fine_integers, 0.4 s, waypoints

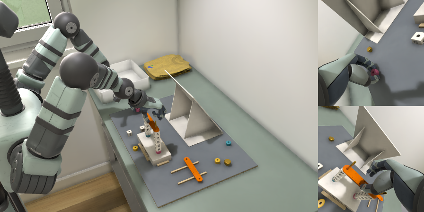R 489 -4 925, 2 5 -100, 100 -2 2, 32, tips 13 16 105, 20 61 106, 5 61 105, -8 34 54. L 505 258 795, 0 1 -100, -100 9 0, 17, tips 12 -25 104, 20 -53 106, 6 -55 105, -8 -34 55. Base. Camera 187 -862 1629, 29 76 -58, 91 -40 -7
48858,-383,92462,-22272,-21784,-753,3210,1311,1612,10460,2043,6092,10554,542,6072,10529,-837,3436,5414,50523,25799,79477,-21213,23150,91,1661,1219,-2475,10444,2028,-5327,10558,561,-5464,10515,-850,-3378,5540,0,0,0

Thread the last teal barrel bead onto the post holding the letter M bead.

56396,-5305,91788,-21638,-20888,-2211,3452,1312,1599,10487,2045,6321,10509,540,6287,10493,-836,3338,5488,50020,21348,86081,-19090,24925,55,28,1324,-3304,10235,1934,-4831,10396,522,-5055,10357,-853,-3375,5229,2,-12,3
